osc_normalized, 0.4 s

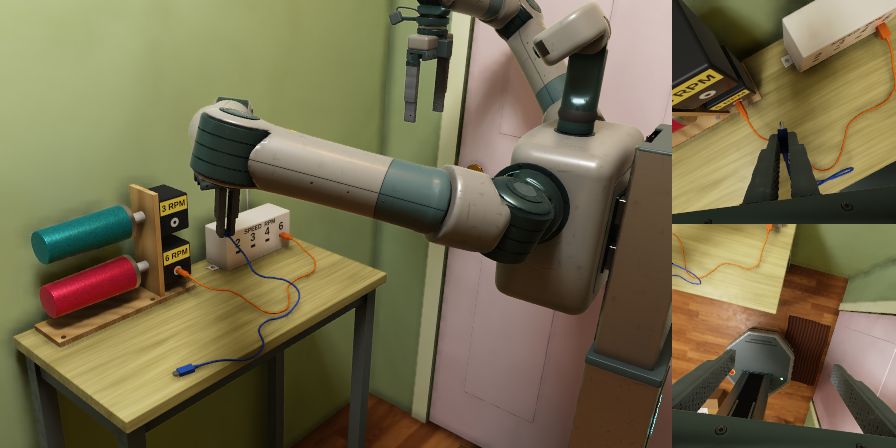R 417 -148 402, 0 0 -100, 0 -100 0, 128. L 673 229 170, 18 -9 -98, -43 -90 0, 12. Base. Camera -209 1155 712, 50 -77 -38, -83 -56 4

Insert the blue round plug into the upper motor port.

[0.000, 0.000, 0.000, 0.000, 0.000, 0.000, -1.00, 0.281, 0.209, 0.042, -0.014, 0.008, 0.371, 1.00, 0.000, 0.000, 0.000]
